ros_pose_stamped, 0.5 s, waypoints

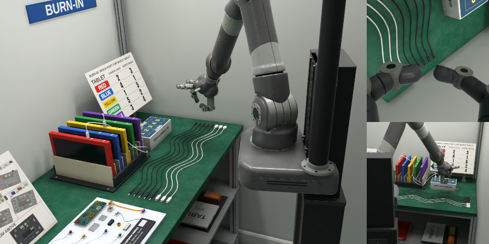R 380 -483 194, 39 -40 -83, 67 -50 55, 14, tips 0 -20 158, 30 123 159, 0 17 160, -30 125 157. Base. Camera 108 1139 854, 19 -89 -41, -98 -18 -6
pose: {position: {x: 0.3801, y: -0.4826, z: 0.1935}, orientation: {x: 0.862, y: 0.415, z: 0.092, w: 0.275}}
gripper: {position: 0.0139}
thumb: {thumb_x: 0.0000, thumb_y: -0.0198, thumb_z: 0.1578}
index: {index_x: 0.0303, index_y: 0.1226, index_z: 0.1589}
middle: {middle_x: 0.0000, middle_y: 0.0174, middle_z: 0.1601}
ring: {ring_x: -0.0303, ring_y: 0.1247, ring_z: 0.1570}
base: {forward: 0.0000, left: 0.0000, turn_left: 0.000}

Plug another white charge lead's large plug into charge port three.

pose: {position: {x: 0.2798, y: -0.6170, z: 0.0809}, orientation: {x: 0.796, y: 0.593, z: -0.024, w: 0.117}}
thumb: {thumb_x: 0.0000, thumb_y: -0.0200, thumb_z: 0.1578}
index: {index_x: 0.0303, index_y: 0.1262, index_z: 0.1554}
middle: {middle_x: 0.0000, middle_y: 0.0173, middle_z: 0.1601}
ring: {ring_x: -0.0303, ring_y: 0.1250, ring_z: 0.1568}
base: {forward: 0.0001, left: 0.0000, turn_left: 0.000}
